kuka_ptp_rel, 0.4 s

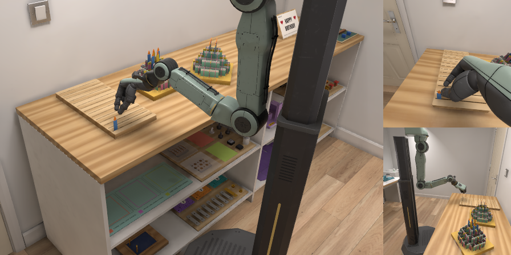R joints 11 -11 121 7 -63 34, 545 -19 114, 30 40 -87, 82 -58 1, 0, tips 19 43 149, 21 70 151, 8 53 89, -13 48 80. Torso joints 737. Base. Camera -168 1098 914, 29 -78 -56, -93 -37 4

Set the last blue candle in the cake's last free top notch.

PTP_REL {A1 -2.28, A2 -0.27, A3 -3.45, A4 -1.66, A5 3.93, A6 2.01}
GRIP(0.3)
